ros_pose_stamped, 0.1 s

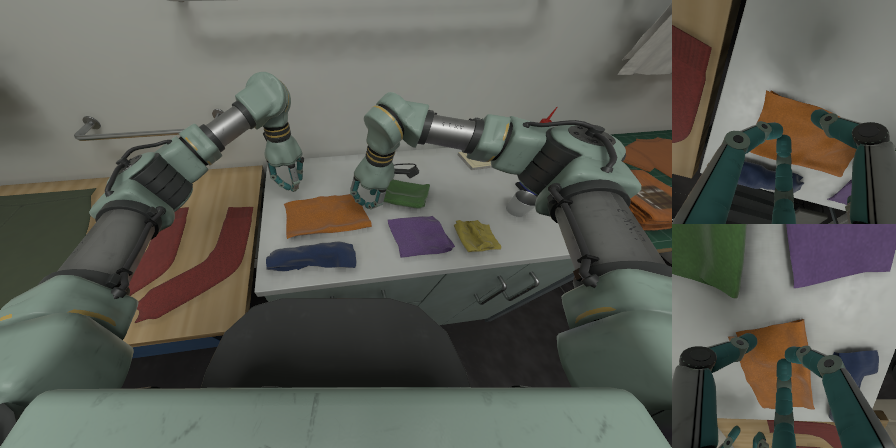R 531 -85 505, 9 6 -99, -86 51 -5, 25, tips 0 -43 147, 8 5 147, -8 5 147. L 593 128 508, -5 -5 -100, 90 -43 -2, 26, tips 0 43 147, 8 -5 147, -8 -5 147. Base. Head 0 52. Camera 103 0 951, 62 0 -79, 0 -100 0
right_pose: {position: {x: 0.5311, y: -0.0852, z: 0.5050}, orientation: {x: -0.496, y: 0.867, z: 0.004, w: 0.056}}
right_gripper: {position: 0.0254}
right_thumb: {thumb_x: 0.0000, thumb_y: -0.0428, thumb_z: 0.1471}
right_index: {index_x: 0.0081, index_y: 0.0051, index_z: 0.1469}
right_middle: {middle_x: -0.0083, middle_y: 0.0050, middle_z: 0.1470}
left_pose: {position: {x: 0.5926, y: 0.1281, z: 0.5077}, orientation: {x: 0.845, y: 0.534, z: -0.032, w: 0.008}}
left_gripper: {position: 0.0256}
left_thumb: {thumb_x: 0.0000, thumb_y: 0.0429, thumb_z: 0.1468}
left_index: {index_x: 0.0083, index_y: -0.0052, index_z: 0.1466}
left_middle: {middle_x: -0.0084, middle_y: -0.0049, middle_z: 0.1467}
base: {forward: 0.0000, left: 0.0000, turn_left: 0.000}
head: {pan: -0.002, tilt: 0.902}

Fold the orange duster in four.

right_pose: {position: {x: 0.5244, y: -0.0821, z: 0.5076}, orientation: {x: -0.480, y: 0.875, z: 0.007, w: 0.058}}
right_index: {index_x: 0.0090, index_y: 0.0057, index_z: 0.1472}
right_middle: {middle_x: -0.0084, middle_y: 0.0051, middle_z: 0.1470}
left_pose: {position: {x: 0.5928, y: 0.1236, z: 0.5076}, orientation: {x: 0.853, y: 0.522, z: -0.030, w: 0.014}}
left_gripper: {position: 0.0255}
left_thumb: {thumb_x: 0.0000, thumb_y: 0.0431, thumb_z: 0.1468}
left_index: {index_x: 0.0083, index_y: -0.0054, index_z: 0.1465}
left_middle: {middle_x: -0.0094, middle_y: -0.0055, middle_z: 0.1469}
